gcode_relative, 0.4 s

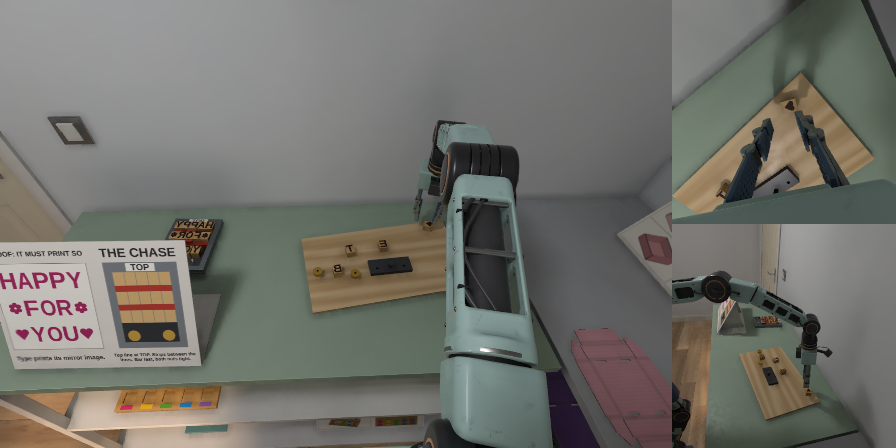R 715 -162 883, 7 -2 -100, -32 -95 -1, 41. Base. Camera 1 132 1567, 71 -2 -71, -3 -100 0

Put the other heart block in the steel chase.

G91 G1 X2.7 Y-15.3 Z-9.8 A-0.2 B-0.2 C0.7 S40.8
